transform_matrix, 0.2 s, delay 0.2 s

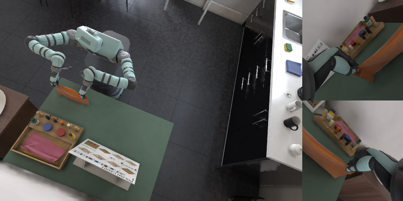R 601 -108 935, 11 0 -99, 99 -2 11, 0, tips 14 33 106, 19 44 106, 4 45 108. L 606 103 936, 11 0 -99, -99 2 -11, 0, tips 13 -31 105, 18 -41 105, 4 -39 103. Base. Camera 1068 546 2214, -45 2 -89, -34 92 19
right matrix: 0.018 0.994 0.106 0.601 1.000 -0.018 0.002 -0.108 0.004 0.106 -0.994 0.935; gripper: 0.000; thumb: 0.014 0.033 0.106; index: 0.019 0.044 0.106; middle: 0.004 0.045 0.108
left matrix: -0.018 -0.994 0.112 0.606 -1.000 0.019 0.001 0.103 -0.003 -0.112 -0.994 0.936; gripper: 0.000; thumb: 0.013 -0.031 0.105; index: 0.018 -0.041 0.105; middle: 0.004 -0.039 0.103
base: 0.000 0.000 0.000

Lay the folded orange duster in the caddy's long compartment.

right matrix: 0.007 0.991 0.134 0.615 1.000 -0.007 0.001 -0.109 0.002 0.134 -0.991 0.984; thumb: 0.016 0.068 0.090; index: 0.015 0.022 0.095; middle: 0.004 0.030 0.100
left matrix: -0.016 -0.990 0.140 0.619 -1.000 0.016 0.001 0.102 -0.003 -0.140 -0.990 0.986; thumb: 0.016 -0.059 0.091; index: 0.015 -0.022 0.095; middle: 0.004 -0.035 0.101
